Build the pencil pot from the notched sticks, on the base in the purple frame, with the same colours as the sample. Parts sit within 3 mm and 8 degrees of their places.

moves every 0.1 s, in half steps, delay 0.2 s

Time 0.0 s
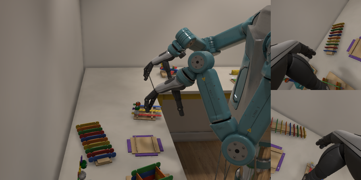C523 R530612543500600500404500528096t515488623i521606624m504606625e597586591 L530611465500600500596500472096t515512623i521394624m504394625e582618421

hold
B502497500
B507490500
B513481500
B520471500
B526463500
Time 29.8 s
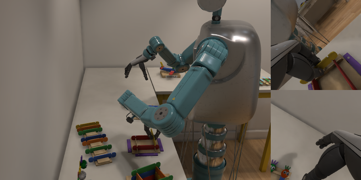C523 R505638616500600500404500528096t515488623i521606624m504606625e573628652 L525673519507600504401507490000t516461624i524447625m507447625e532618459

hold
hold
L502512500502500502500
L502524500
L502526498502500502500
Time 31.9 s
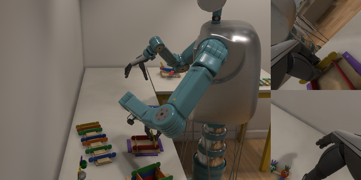C523 R505638616500600500404500528096t515488623i521606624m504606625e573628652 L526675519505600506401506490000t516461624i524447625m506447625e533618458

hold
hold
L500508500496502503500
L500514502493502505500
L500518502
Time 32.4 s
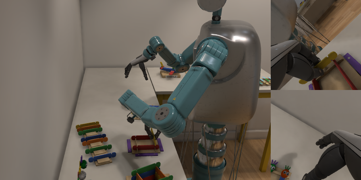C523 R505637615500600500404500528096t515488623i521606624m504606625e573628652 L525674519505600505401505490000t516461624i524447625m506447625e533618458

L498518500
L500518498
L500514500
L500510500
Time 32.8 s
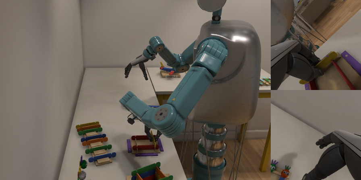C523 R505638616500600500404500528096t515488623i521606624m504606625e573628652 L525677519503600503401504490000t516461624i524447626m506447625e533619459

Lm500503499
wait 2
L500500500
L500492500
L500482500
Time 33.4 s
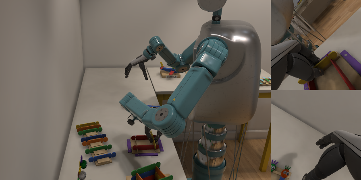C523 R505638616500600500404500528096t515488623i521606624m504606625e573628652 L525678519503600503401504490000t516461624i524447625m506448624e533619459

L500474500
L500482500
L500494500500502500500
hold
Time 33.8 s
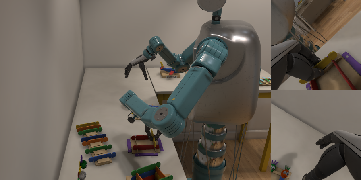C523 R505638616500600500404500528096t515488623i521606624m504606625e573628652 L525675519503600503401503490000t516461624i524447626m506447625e532618459

L500500500500500500500
hold
L500504500498500498500
L502510500497500494500
L502514500
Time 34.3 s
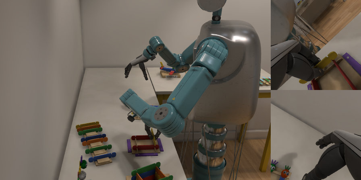C523 R505638616500600500404500528096t515488623i521606624m504606625e573628652 L525674519503600503400503491000t516461624i524447626m506447625e532618459

L502516500
L500518502
L500516502
hold
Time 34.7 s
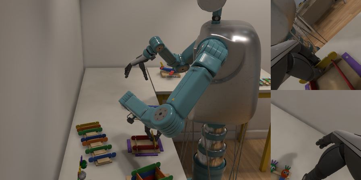C523 R505638616500600500404500528096t515488623i521606624m504606625e573628652 L526676519506600501401506491000t516461624i524447626m506447625e532619460

hold
hold
Lt500495498i499502499m500502499
Lt501500500i500501500m500501500
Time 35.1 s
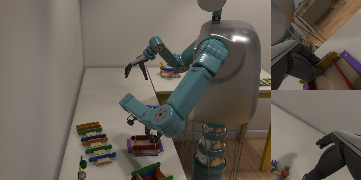C523 R505638616500600500404500528096t515488623i521606624m504606625e573628652 L526678519506600501401506491000t516461624i524447626m506447625e533620461

Lt500501500i500499500m500499500
Lt500501500i500498500m500498500
Lt500502500i500497500m500497500
Lt500503500i500497500m500497500
Li500497500m500497500
